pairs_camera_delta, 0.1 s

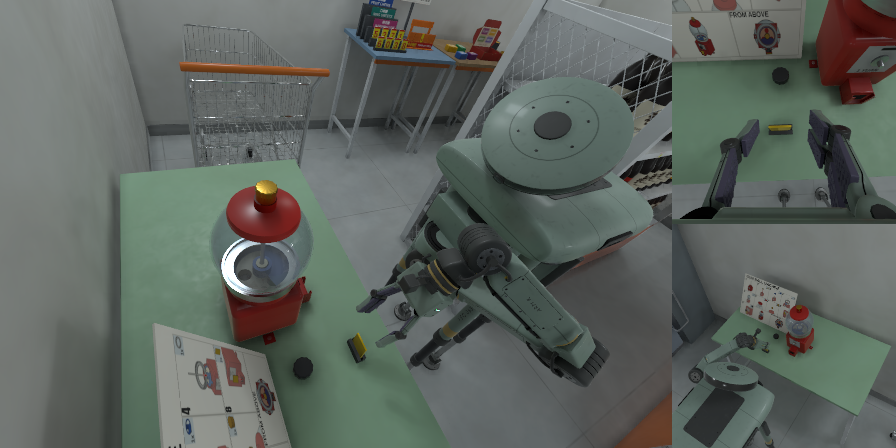R 80 197 596, -69 63 36, -37 -73 58, 62. Base. Camera 1462, 21 -67 -72

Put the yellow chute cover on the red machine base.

position x=+4 y=+10 z=+6 rotation rx=+0.9 ry=-0.5 rz=-2.1 | base forward=+0 left=+0 turn_left=+0.0
